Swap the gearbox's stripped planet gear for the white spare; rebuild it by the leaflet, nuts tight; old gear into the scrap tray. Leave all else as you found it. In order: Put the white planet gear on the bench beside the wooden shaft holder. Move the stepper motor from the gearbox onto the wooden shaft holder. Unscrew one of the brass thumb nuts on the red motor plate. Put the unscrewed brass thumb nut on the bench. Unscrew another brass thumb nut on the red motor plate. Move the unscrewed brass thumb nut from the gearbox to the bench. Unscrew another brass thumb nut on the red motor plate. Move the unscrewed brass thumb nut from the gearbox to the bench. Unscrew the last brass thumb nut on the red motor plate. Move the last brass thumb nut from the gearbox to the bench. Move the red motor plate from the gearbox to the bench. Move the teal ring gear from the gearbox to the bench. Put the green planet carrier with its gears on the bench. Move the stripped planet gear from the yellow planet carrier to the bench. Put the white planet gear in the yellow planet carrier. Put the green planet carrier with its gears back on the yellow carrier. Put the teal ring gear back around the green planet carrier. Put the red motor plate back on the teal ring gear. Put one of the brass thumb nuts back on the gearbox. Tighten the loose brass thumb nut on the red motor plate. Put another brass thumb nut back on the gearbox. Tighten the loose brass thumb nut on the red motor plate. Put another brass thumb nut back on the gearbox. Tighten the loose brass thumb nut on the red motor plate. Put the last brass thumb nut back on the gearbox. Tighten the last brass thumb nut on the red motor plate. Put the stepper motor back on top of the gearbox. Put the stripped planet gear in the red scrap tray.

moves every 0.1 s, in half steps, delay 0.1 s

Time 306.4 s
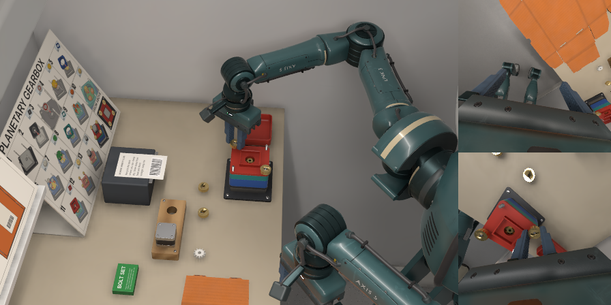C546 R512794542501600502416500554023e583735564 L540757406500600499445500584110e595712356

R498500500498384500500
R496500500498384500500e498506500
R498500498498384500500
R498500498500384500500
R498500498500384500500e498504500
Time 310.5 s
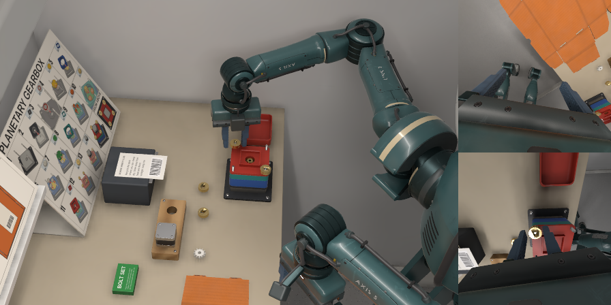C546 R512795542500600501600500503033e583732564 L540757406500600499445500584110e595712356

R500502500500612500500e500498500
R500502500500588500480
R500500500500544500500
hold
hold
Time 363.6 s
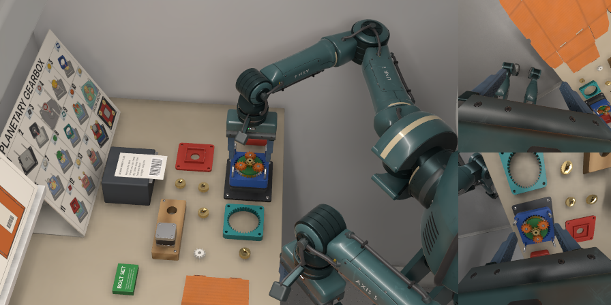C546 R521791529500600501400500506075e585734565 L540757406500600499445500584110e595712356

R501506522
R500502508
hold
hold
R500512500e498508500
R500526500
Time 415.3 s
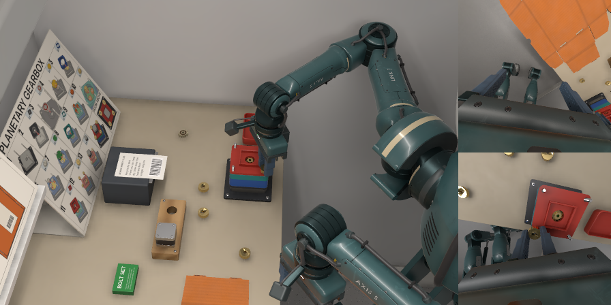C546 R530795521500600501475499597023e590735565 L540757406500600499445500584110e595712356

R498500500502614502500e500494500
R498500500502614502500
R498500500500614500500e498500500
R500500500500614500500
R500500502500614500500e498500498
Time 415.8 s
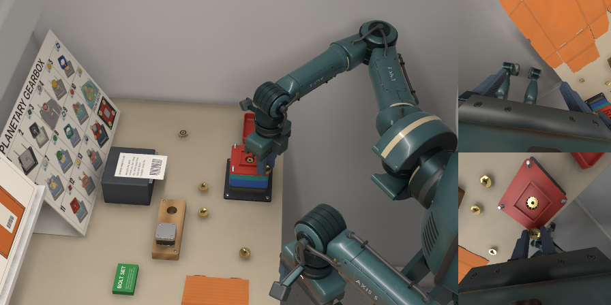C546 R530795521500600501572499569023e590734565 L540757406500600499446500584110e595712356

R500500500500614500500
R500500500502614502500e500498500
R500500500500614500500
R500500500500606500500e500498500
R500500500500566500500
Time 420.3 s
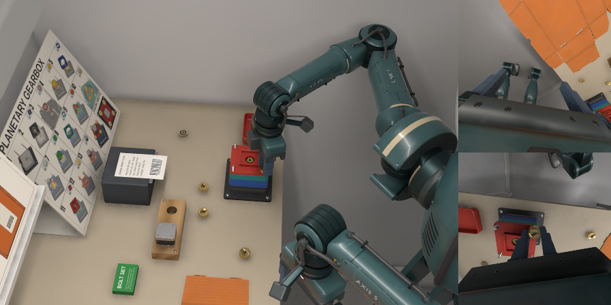C546 R530794521500600501524501403023e590737565 L540757406500600499445500584110e595712356

R500502500500610500500e500498500
R500502500500612500500
R500502500500614500500e500500500
R500502500500614500500
R500502500500614500500e500498500
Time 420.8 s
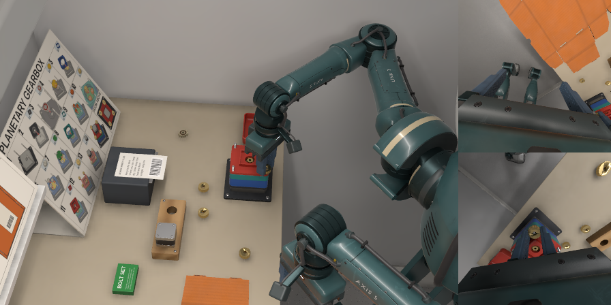C546 R530794522500600501430501429023e590737565 L540757406500600499445500584110e595712356

R500502500500614500500
R500502500500614500500e500498500
R500502498500614502500
R500502498500614502500e498500498
R500502498500612500500
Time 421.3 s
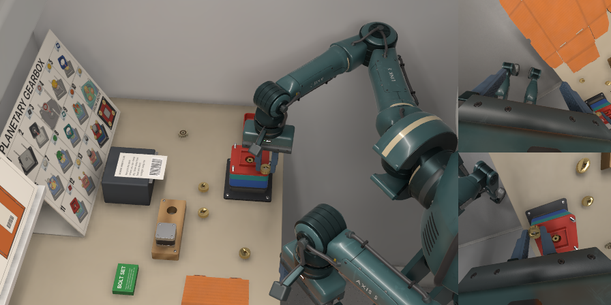C546 R530795522500600501403500526023e591736565 L540757406500600499445500584110e595712356

R498502498500612500500e500502502
R498502500500614502500
R498502500500614502500
R498502500500614500500e500498500
R498502500500616500500
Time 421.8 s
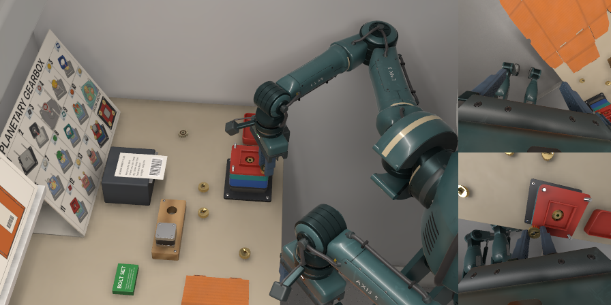C546 R530795522500600501474499597023e591735565 L540757406500600499445500584110e595712356

R498500500502616502500e496500498
R498502500502614502500
R498502500500614502500e498498498
R498502500500614500500
R498502502500614500500e500496500
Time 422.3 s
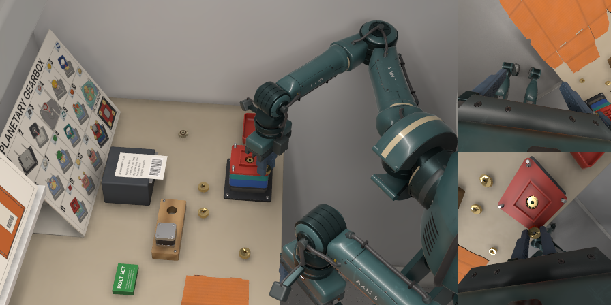C546 R530795521500600501572499569023e591734565 L540757406500600499445500584110e595712356

R498502502500614500500
R498500502500614500500e500500500
R498500502500614500500
R498500502502606500500e500500502
R500500502502566500500
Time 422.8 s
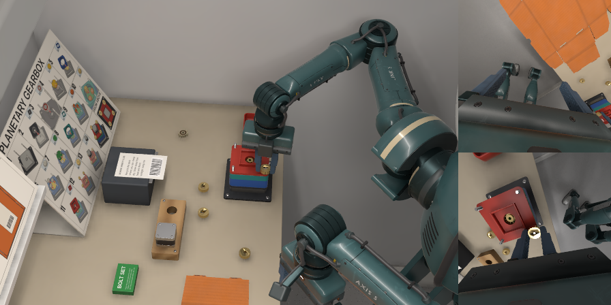C546 R530795521500600501596500472023e590733565 L540757406500600499445500584110e595712356

R500500502500526500500
hold
hold
R500500502500498500510
hold
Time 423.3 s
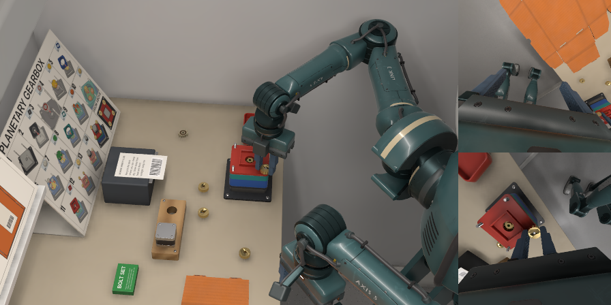C546 R530795521500600501588500453023e590734565 L540757406500600499445500584110e595712356

hold
hold
R500500500500492500500
R500500500500454500500
R500500500500410500500e500502500
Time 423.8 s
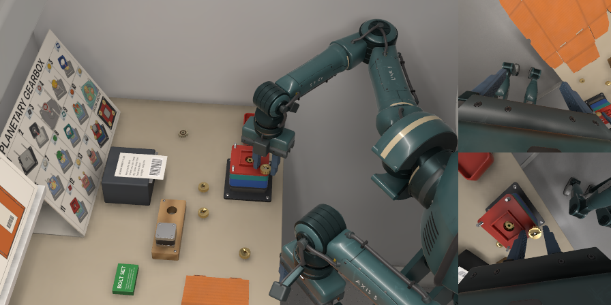C546 R530795522500600501591500459033e590733565 L540757406500600499445500584110e595712356

R500500500500390500500
R500500500500388500500e502506502
R500500500500386500500
R500500498500386500500e498506500
R500500500500386500500
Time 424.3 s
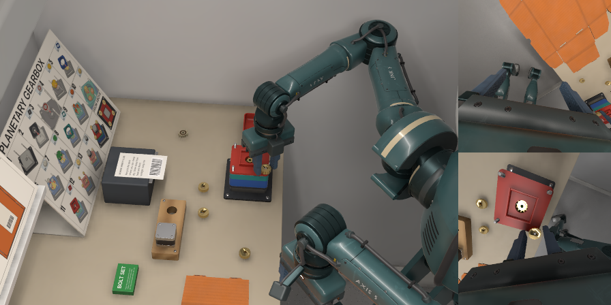C546 R530795522500600501583499556033e590734565 L540757406500600499445500584110e595712356

R500500500500386500500
R500500500500386500500e500504500
R502500500500386500500
R500500500500386500500e500506500
R500500500500386500500
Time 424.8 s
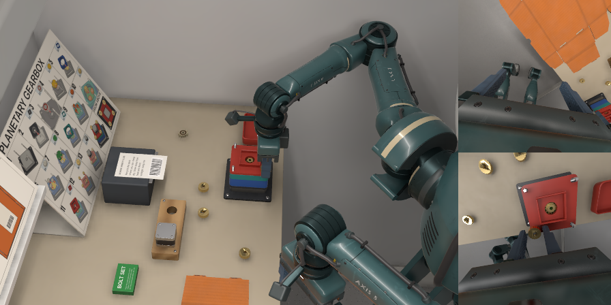C546 R530795521500600501492499600033e591735565 L540757406500600499445500584110e595712356

R500500500500386500500e500504500
R500500500500388500500
R500500500500386500500e500504500
R500500500500386498500
R500500500500386498500e500506502
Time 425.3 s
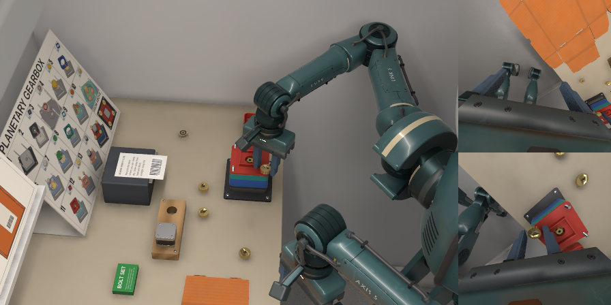C546 R530795521500600501409499542033e591736565 L540757406500600499445500584110e595712356

R500500500500386500500
R500500500500386500500
R500500500500388500500e500504500
R498500500500388500500
R498500500500386500500e498508500
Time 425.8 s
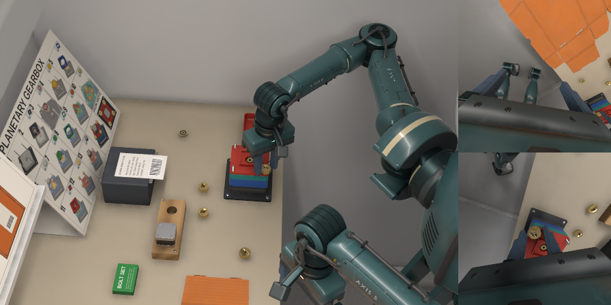C546 R530795521500600501419500442033e591736565 L540757406500600499445500584110e595712356

R500500500500386498500
R500500500500386498500
R500500500500386500500e500504500
R500500500500394500480
R500500500500434500500
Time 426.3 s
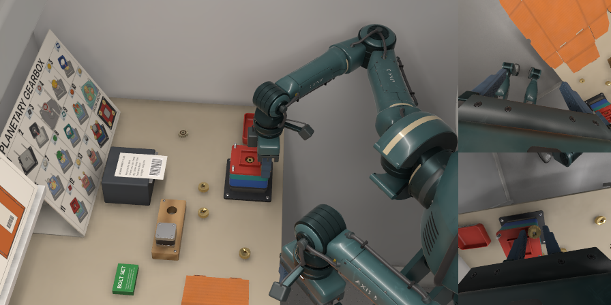C546 R530795521500600501510501401033e590737565 L540757406500600499445500584110e595712356

R500500500500476500500
hold
R500500500500508500500
R500500500500548500500
R500500500500590500500e500500500
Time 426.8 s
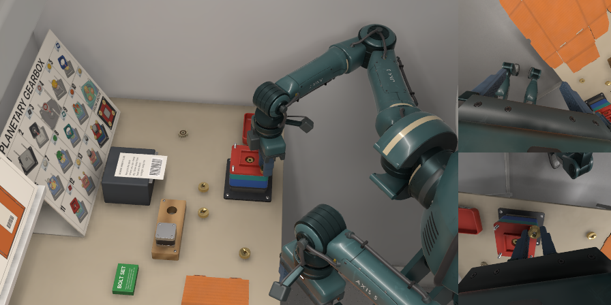C546 R530795521500600501524501403023e590737565 L540757406500600499445500584110e595712356

R500500500500608500500
R500500500502612500500e500504502
R500500500502614500500
R500500500500614500500
R500500500500614502500e500498498
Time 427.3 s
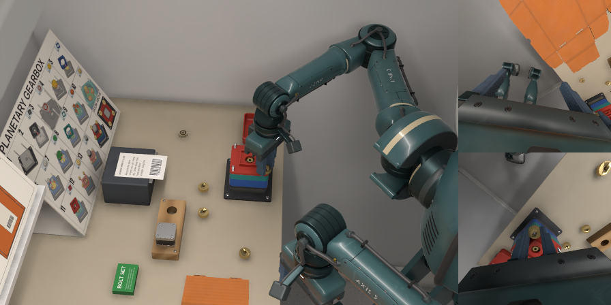C546 R530795522500600501430501429023e590737565 L540757406500600499446500584110e595712356

R500500500500612502500
R500500498500614500500e496500498
R500500498500614500500
R500500498500614502500e498500498
R500500498500614502500
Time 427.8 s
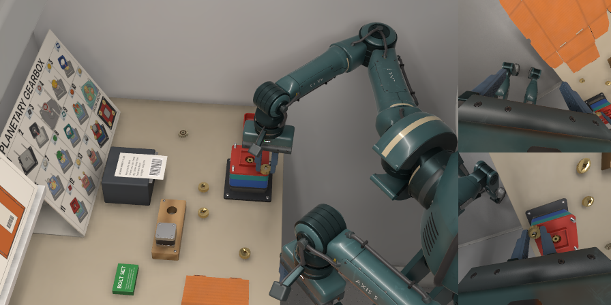C546 R530795522500600501403500526023e590736565 L540757406500600499445500584110e595712356

R498500498500612502500e500498500
R498500498500614502500
R498500498500614502500e500500500
R498500498500614502500
R498500500500614502500e498500498
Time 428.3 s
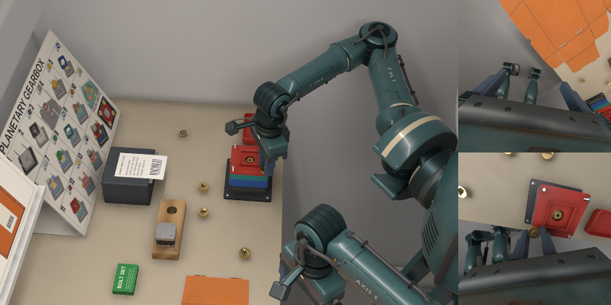C546 R530795521500600501475499597023e591735565 L540757406500600499445500584110e595712356

R498500500502614502500
R498500500502614502500e496498498
R498500500500614500500
R498500500500614500500e496498498
R498500500502614500500
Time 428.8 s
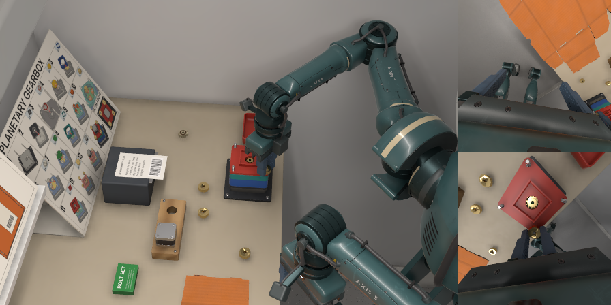C546 R530795521500600501572499569023e591734565 L540757406500600499445500584110e595712356

R498500500502614502500e498500500
R498500500502612502500
R498500500500614500500
R498500500500606500500e498500500
R498500500500566500500
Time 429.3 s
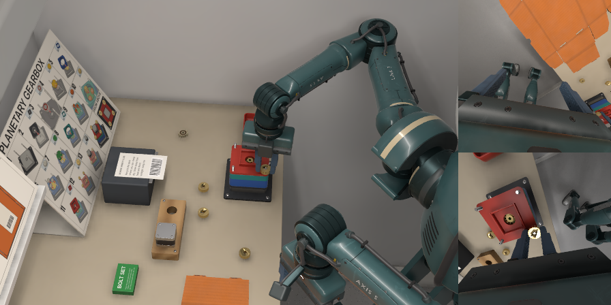C546 R530795521500600501596500472023e590733565 L540757406500600499445500584110e595712356

R500500500500526500500
hold
hold
R500498500500498500510
hold
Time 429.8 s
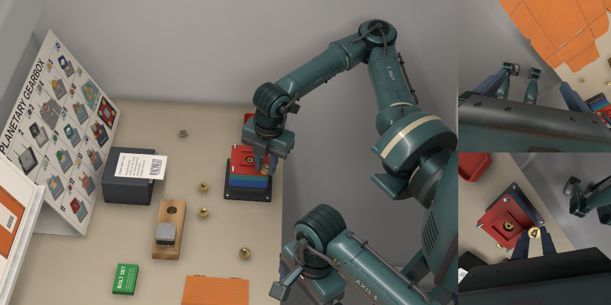C546 R530795521500600501588500453023e590734565 L540757406500600499445500584110e595712356

R500500500
hold
R500500500500492500500
R500500500500454500500
R500500500500410500500
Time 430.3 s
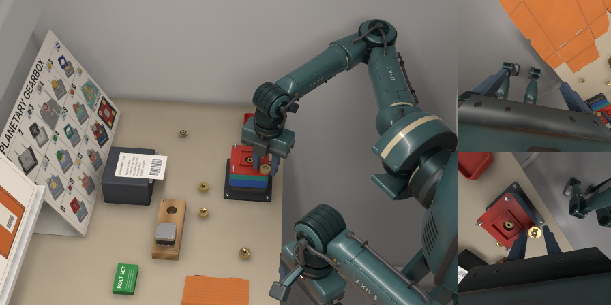C546 R530795521500600501591500459033e590734565 L540757406500600499445500584110e595712356

R500500500500388500500e500506500
R500500500500384500500
R500500500500384500500
R502500502500386500500e502508500
R500500500500386500500
